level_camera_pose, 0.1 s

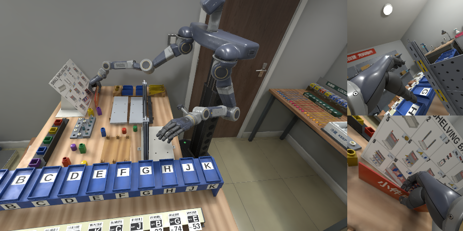R -543 724 1167, 0 100 0, -96 0 -27, 20, tips 15 29 124, 24 64 126, 6 65 125, -10 40 66, -21 39 60. L 14 539 526, -57 63 -53, 40 77 49, 96, tips 15 12 123, 21 -106 124, 4 -106 125, -13 -107 122, -28 -104 102. Base. Camera 1610, 6 61 79, 100 -10 0
R364681542500600500404500473020t500500500i500500500m500500500r500500500l500500500 L504635382443563447540577549096t500500500i500500500m500500500r500500500l500500500 B500500500

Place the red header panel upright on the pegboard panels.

R364682542500600500404500474020m500500501l501500499
